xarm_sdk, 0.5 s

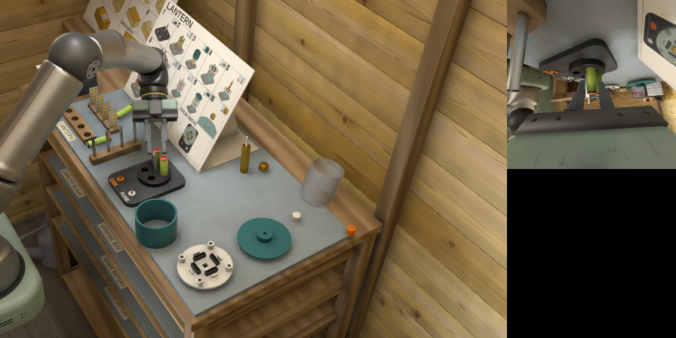R 508 96 85, -34 -69 -64, 90 -43 -2, 25. Camera -62 -975 1100, 48 58 -66, 81 -58 8
arm.set_servo_cartesian([507.9, 95.5, 85.5, -178.6, 50.4, 65.6])
arm.set_gripper_position(191)

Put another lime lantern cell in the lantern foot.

arm.set_servo_cartesian([508.1, 96.7, 127.5, -178.9, 50.2, 65.4])
